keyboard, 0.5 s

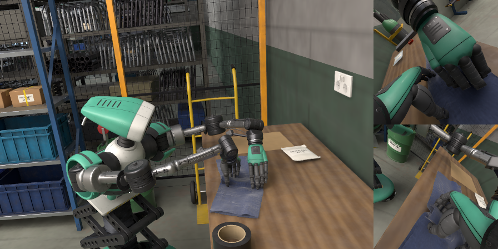R 105 626 1142, 0 100 1, 14 -1 99, 44, tips 15 19 123, 21 78 125, 4 79 125, -13 75 122, -27 76 109. L 210 627 1136, 0 100 -1, 14 1 99, 96, tips 16 7 123, 21 -102 125, 4 -108 125, -13 -104 122, -28 -103 103. Camera 642, -3 31 95, 100 10 0

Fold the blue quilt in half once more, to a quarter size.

R> x1 thumb -1 -1 1 ring 0 -1 0 little 0 -1 0 L> x15 middle 0 3 0
